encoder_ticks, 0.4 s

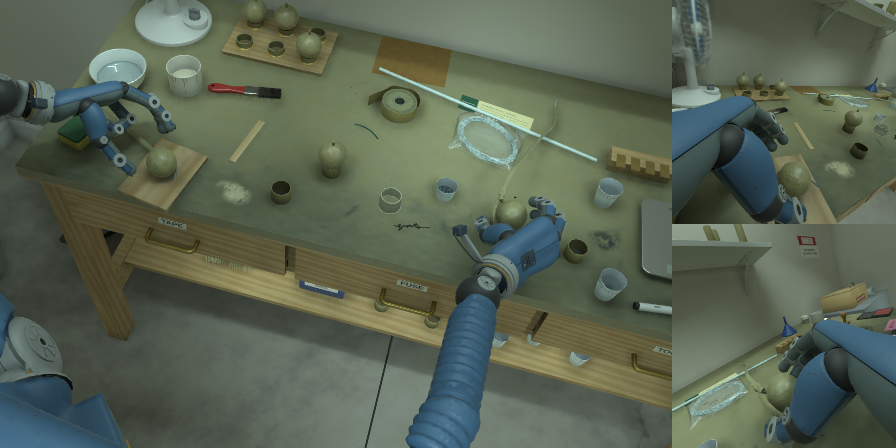R joints 98 -10 53 38 44 17 -37, 1034 227 68, 42 71 -56, 91 -34 26, 89, tips 26 17 198, 42 132 200, 11 130 200, -18 64 106. L joints 25 138 109 107 -145 35 122, 405 761 89, 41 -53 -74, -83 -55 -8, 110, tips 27 -7 198, 42 -142 200, 11 -143 200, -18 -64 105. Torso joints 126. Camera 180 -322 1246, 34 48 -80, 86 -50 7
3167,1932,2651,2477,2544,2241,1632,89,26,17,198,42,132,200,11,130,200,-18,64,106,2334,3618,3290,3262,401,2451,3439,110,27,-7,198,42,-142,200,11,-143,200,-18,-64,105,126

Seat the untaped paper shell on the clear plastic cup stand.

3167,1927,2645,2470,2562,2239,1621,75,26,23,198,41,124,200,11,121,200,-18,64,106,2291,3682,3289,3164,385,2597,3520,110,27,-7,198,42,-142,200,11,-143,200,-18,-64,106,126
